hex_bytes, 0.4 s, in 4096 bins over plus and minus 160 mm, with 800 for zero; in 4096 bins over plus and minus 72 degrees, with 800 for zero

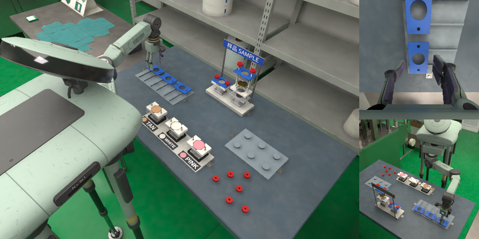R -139 836 1218, 0 100 -1, -74 -1 -67, 66. Base. Camera 899, 0 73 68, 100 0 0

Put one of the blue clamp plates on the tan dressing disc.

7FB7EE84F8027FE800743800800800
